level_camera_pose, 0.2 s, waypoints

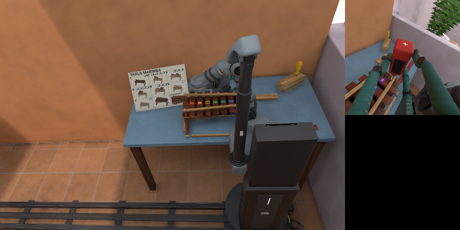R 272 929 1065, 87 35 34, 46 -82 -35, 59. Base. Camera 1329, -11 73 68, 99 15 0
R568732516587535534546418465059 B500500500

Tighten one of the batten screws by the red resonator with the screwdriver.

R552732518578536552554419476051
